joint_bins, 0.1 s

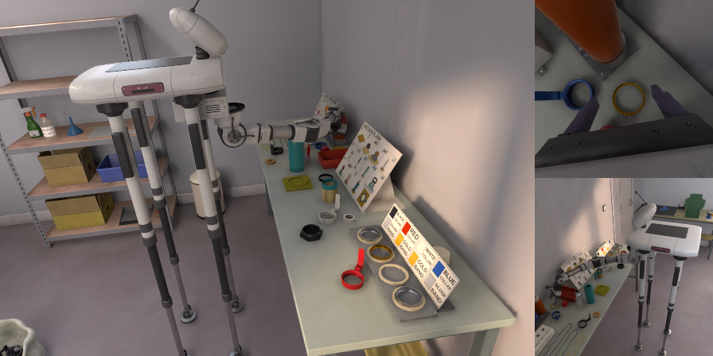R joints -10 78 -84 52 76 -57 2, 840 489 873, 25 44 -87, 86 -50 -1, 92. Torso joints 687. Base. Camera 257 -1408 1669, 7 88 -46, 99 -12 -8

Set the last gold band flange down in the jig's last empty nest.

128 127 128 127 128 129 127 213 128 128 128 128
